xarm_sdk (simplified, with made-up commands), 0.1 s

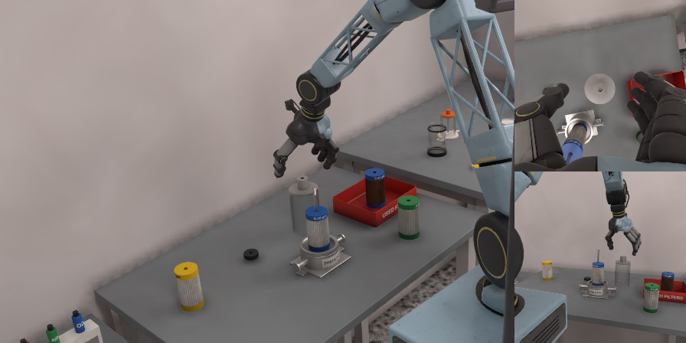R 793 -122 209, 42 -7 -91, -16 -99 1, 113, tips 0 -69 176, 30 66 178, 0 67 178, -30 66 178. Camera -479 936 966, 74 -53 -42, -62 -78 -11
arm.set_servo_cartesian([793.3, -122.0, 209.4, 179.7, -24.9, -8.8])
arm.set_gripper_position(628)
arm.move_thumb(0.0, -68.7, 176.1)
arm.move_index(30.3, 66.3, 178.3)
arm.move_middle(0.0, 67.2, 178.1)
arm.move_ring(-30.3, 66.2, 178.3)

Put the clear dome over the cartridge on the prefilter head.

arm.set_servo_cartesian([793.4, -122.0, 178.3, 179.7, -24.9, -8.8])
arm.set_gripper_position(530)
arm.move_thumb(0.0, -58.7, 176.1)
arm.move_index(30.3, 57.3, 178.3)
arm.move_middle(0.0, 57.2, 178.1)
arm.move_ring(-30.3, 57.2, 178.4)
